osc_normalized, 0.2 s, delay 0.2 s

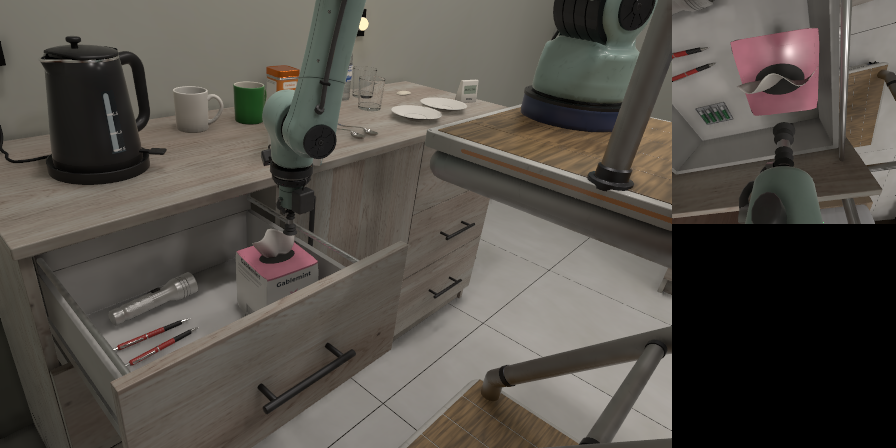R 513 373 193, 0 -1 -100, 0 -100 1, 40. Camera -45 849 602, 61 -64 -47, -70 -71 7

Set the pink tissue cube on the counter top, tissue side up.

[0.000, 0.000, 0.000, 0.000, 0.000, 0.000, -1.00]
